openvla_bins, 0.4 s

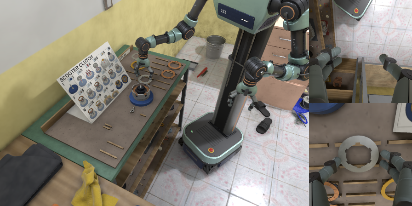R -70 -183 1434, 0 70 71, -90 -32 31, 80, tips 0 -49 146, 12 48 147, -12 48 147. L 435 11 1080, 1 70 71, 91 29 -30, 78, tips 0 48 145, 12 -47 147, -12 -47 147. Base. Camera 940, -1 -70 -71

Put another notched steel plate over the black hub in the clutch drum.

129 131 133 128 128 128 161 128 128 128 128 128 128 128 128 128 128 128 128 128 128 128 159 128 128 128 128 128 128 128 128 128 128 128 128
